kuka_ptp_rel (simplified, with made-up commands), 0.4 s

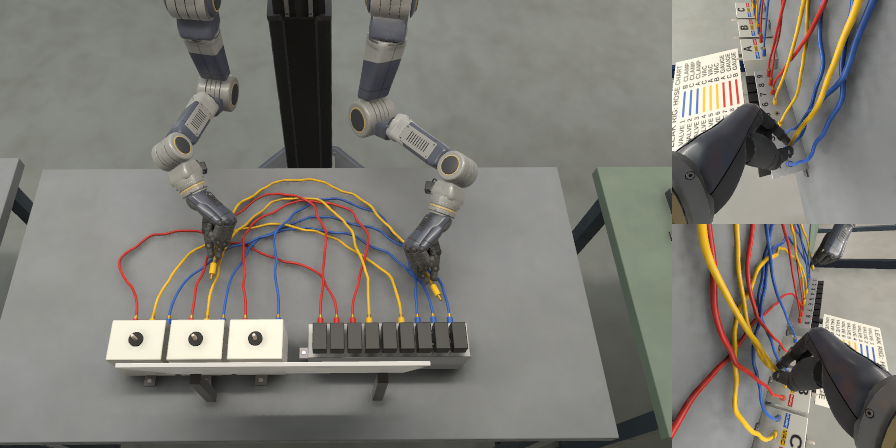R joints 7 5 4 105 42 -64 -108, 531 -178 60, 77 -15 -63, 22 98 4, 0, tips 16 37 126, 18 53 126, 6 45 63, -10 43 56, -22 42 51. L joints -10 23 42 90 36 -72 -122, 595 289 66, 74 26 -62, -36 93 -4, 0, tips 15 -39 124, 17 -55 126, 6 -45 63, -10 -43 56, -22 -42 51. Torso joints 609. Base. Camera 1076 81 1202, -47 1 -88, 1 100 0

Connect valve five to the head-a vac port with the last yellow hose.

R: PTP_REL {A1 -4.12, A2 13.55, A3 -4.12, A4 -14.85, A5 3.12, A6 -0.65, A7 -3.91}
R: GRIP(0.5)
R: SET_thumb({thumb_x 1.5, thumb_y 10.6, thumb_z -4.9})
R: SET_index({index_x 1.9, index_y -9.0, index_z -5.4})
L: PTP_REL {A1 0.51, A2 4.07, A3 -4.56, A4 -6.07, A5 3.35, A6 -6.04, A7 -6.89}
L: SET_thumb({thumb_x -1.2, thumb_y 7.0, thumb_z 3.0})
L: SET_index({index_x -1.4, index_y -7.0, index_z 3.0})
L: SET_middle({middle_x 0.1, middle_y -1.2, middle_z -1.1})
